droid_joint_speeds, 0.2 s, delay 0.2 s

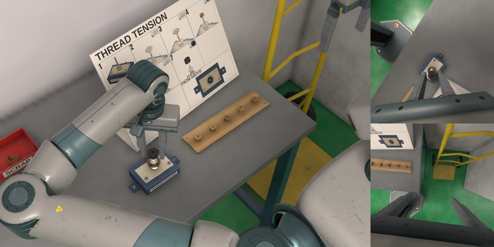R joints 109 70 -81 123 -69 108 -123, 439 -380 240, 0 0 -100, 0 -100 0, 128. L joints 87 42 -79 122 93 -99 -142, 502 182 105, 0 0 -100, 67 74 0, 36. Torso joints 606. Base. Camera -94 526 1097, 49 -37 -79, -59 -81 1

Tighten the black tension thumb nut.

[-0.01, 0.00, -0.01, 0.01, -0.01, -0.01, 0.00, 0.00, 0.02, 0.02, -0.05, 0.03, -0.03, 0.06, 2.11, 0.72, 0.007, 0.000, 0.000, 0.00]
